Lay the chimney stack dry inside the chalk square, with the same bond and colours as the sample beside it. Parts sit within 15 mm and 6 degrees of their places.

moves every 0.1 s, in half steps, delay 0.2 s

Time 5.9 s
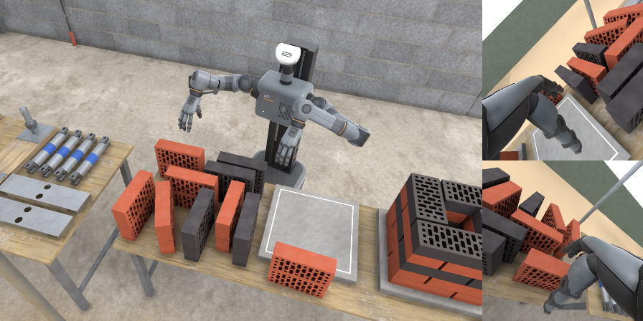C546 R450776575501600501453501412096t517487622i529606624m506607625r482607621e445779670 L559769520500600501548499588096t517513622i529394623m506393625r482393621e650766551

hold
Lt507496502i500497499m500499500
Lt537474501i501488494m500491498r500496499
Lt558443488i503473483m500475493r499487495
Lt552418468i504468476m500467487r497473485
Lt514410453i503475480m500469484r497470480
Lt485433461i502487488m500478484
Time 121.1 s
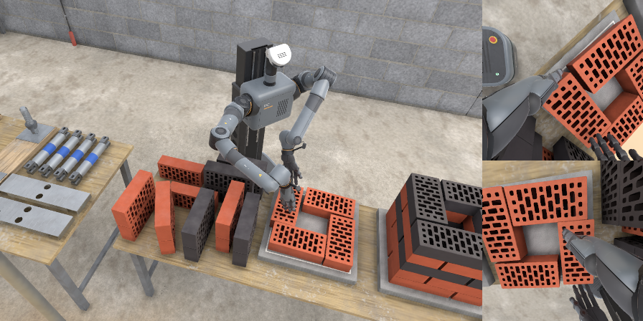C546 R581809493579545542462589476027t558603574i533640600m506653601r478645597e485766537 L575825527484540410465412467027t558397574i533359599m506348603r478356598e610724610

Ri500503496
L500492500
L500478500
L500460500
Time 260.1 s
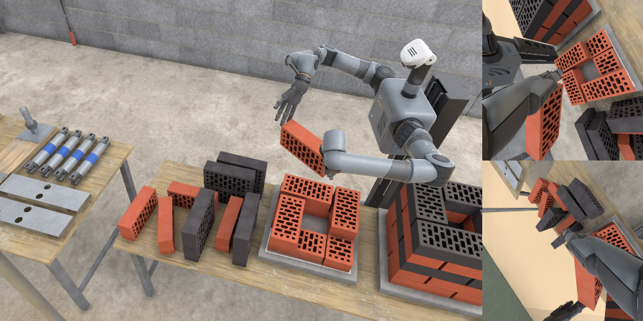C546 R556707520485504401469595509026t558603574i533642597m506649606r477653585e614710637 L576732465444575536417451474028t558397574i533358596m506347601r478356597e666696433

Rm500499500 L494486510r503522518 B500500549
R532480462m500503496 Lr503521517 B500500559
Lr503521517 B500500566
Lr503521517 B500500571
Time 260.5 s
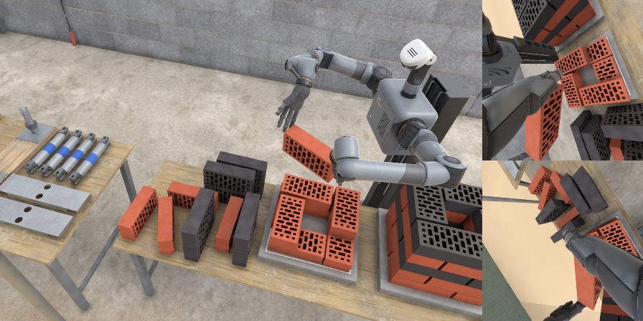C546 R562707500499504400468595505025t558603574i533642597m506648608r477653585e604709624 L589733448440575528421451463028t558397574i533358596m506347601r478357598e683696429

R534480478 Lr503520517 B500500574
L489484517r503520517 B500500575
Lr503520517 B500500573
L487484513r503521517 B500500567
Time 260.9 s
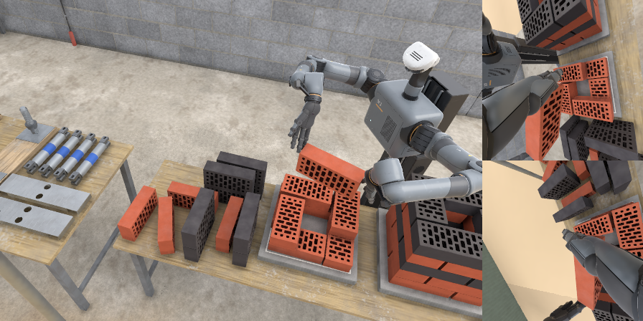C546 R575707474518504402468595499026t558603574i533642597m506649606r477653585e591709600 L612732429435575516430451448028t558397574i533358596m506347601r478356598e711697428

Lr503521517 B500500559
Lr503521517 B500500549
Lr503521517 B500500537
R534480495 L479484515r503521518 B500500524
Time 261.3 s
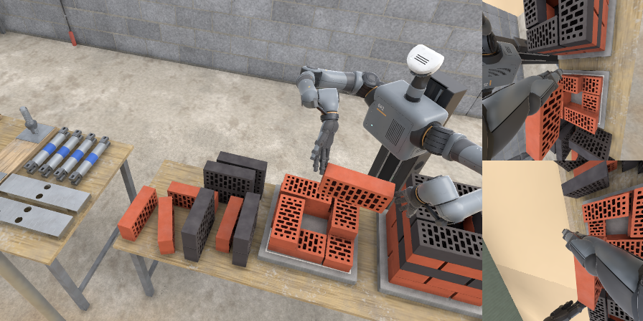C546 R594707450537504407469595492026t558603574i533642597m506649606r477653585e584709579 L639733413433575503442451435028t558397574i533358596m506347601r478356597e734697432

R532480495 L476484513r503521518 B500500511
R532480497 Lr503522519
R532480497 Lr503522519
Lr503522519
